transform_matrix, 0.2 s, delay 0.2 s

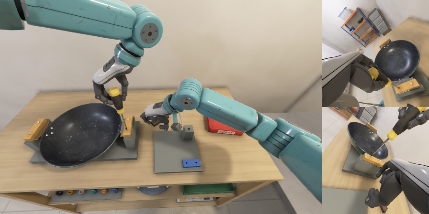R 459 3 143, 0 0 -100, 48 88 0, 23, tips 16 21 106, 17 73 108, 6 44 74. L 460 122 298, -1 0 -100, 23 -97 0, 23, tips 16 -25 125, 23 -64 126, 6 -63 126. Base. Head -3 46. Camera 145 -4 575, 70 -4 -72, -5 -100 0
right matrix: -0.876 0.482 -0.002 0.459 0.482 0.876 -0.001 0.003 0.001 -0.002 -1.000 0.143; gripper: 0.023; thumb: 0.016 0.021 0.106; index: 0.017 0.073 0.108; middle: 0.006 0.044 0.074
left matrix: 0.973 0.231 -0.005 0.460 0.231 -0.973 -0.001 0.122 -0.005 0.000 -1.000 0.298; gripper: 0.023; thumb: 0.016 -0.025 0.125; index: 0.023 -0.064 0.126; middle: 0.006 -0.063 0.126
base: 0.000 0.000 0.000
head: -0.051 0.798

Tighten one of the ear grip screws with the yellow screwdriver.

right matrix: -0.876 0.482 -0.002 0.459 0.482 0.876 -0.002 0.003 0.001 -0.002 -1.000 0.142; index: 0.017 0.074 0.108
left matrix: 0.954 -0.298 -0.003 0.461 -0.298 -0.954 0.002 0.122 -0.003 -0.001 -1.000 0.291; gripper: 0.008; thumb: 0.018 -0.045 0.119; index: 0.022 -0.052 0.122; middle: 0.006 -0.056 0.123
